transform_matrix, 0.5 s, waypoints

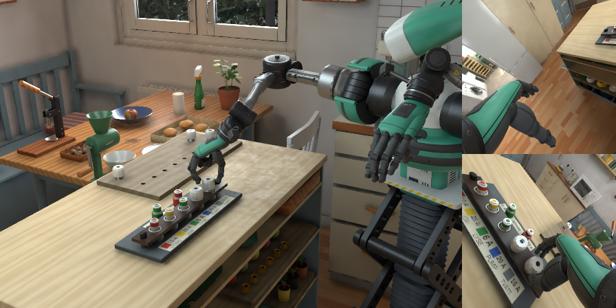R 476 -410 79, -1 0 -100, 71 -70 -1, 43, tips 15 18 124, 24 76 125, 6 76 126, -10 41 66, -22 39 59. L 443 170 298, 0 0 -100, -100 0 0, 96, tips 15 12 123, 21 -106 124, 4 -106 125, -13 -107 122, -28 -104 102. Base. Camera 1334 762 747, -58 -72 -38, -77 63 -2
right matrix: 0.700 0.714 -0.014 0.476 0.714 -0.700 -0.002 -0.410 -0.011 -0.008 -1.000 0.079; gripper: 0.043; thumb: 0.015 0.018 0.124; index: 0.024 0.076 0.125; middle: 0.006 0.076 0.126; ring: -0.010 0.041 0.066; little: -0.022 0.039 0.059
left matrix: 0.000 -1.000 -0.001 0.443 -1.000 0.000 -0.001 0.170 0.001 0.001 -1.000 0.298; gripper: 0.096; thumb: 0.015 0.012 0.123; index: 0.021 -0.106 0.124; middle: 0.004 -0.106 0.125; ring: -0.013 -0.107 0.122; little: -0.028 -0.104 0.102
base: 0.000 0.000 0.000

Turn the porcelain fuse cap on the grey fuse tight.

right matrix: 0.109 0.994 -0.006 0.475 0.994 -0.109 -0.003 -0.411 -0.003 -0.005 -1.000 0.077; middle: 0.006 0.077 0.126; little: -0.021 0.039 0.058
left matrix: 0.000 -1.000 0.000 0.443 -1.000 0.000 0.000 0.171 0.000 0.000 -1.000 0.298
